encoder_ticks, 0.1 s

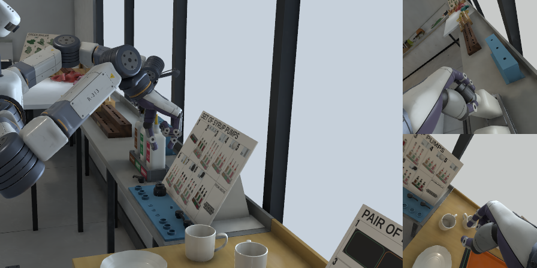R joints 113 92 -77 119 90 -89 27, 418 -425 313, 0 1 -100, 100 0 0, 11, tips 15 28 124, 15 65 125, 7 43 74, -10 40 66, -22 39 59. L joints 116 38 -121 79 81 -105 129, 607 382 203, 3 5 -100, 13 -99 -5, 21, tips 15 -31 123, 23 -67 125, 7 -66 123, -10 -43 56, -22 -42 51. Torso joints 627. Base. Camera 37 -1600 659, 36 90 -25, 93 -37 4
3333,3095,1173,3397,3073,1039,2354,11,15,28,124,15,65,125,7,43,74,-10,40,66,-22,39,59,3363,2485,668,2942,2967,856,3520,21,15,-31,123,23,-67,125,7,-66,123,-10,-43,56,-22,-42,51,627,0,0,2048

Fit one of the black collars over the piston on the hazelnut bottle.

3333,3092,1172,3395,3072,1039,2355,12,15,27,124,15,65,125,7,44,74,-10,40,66,-21,39,60,3356,2486,667,2941,2965,862,3522,13,16,-32,122,24,-64,124,6,-65,124,-10,-42,59,-21,-41,54,627,0,0,2048
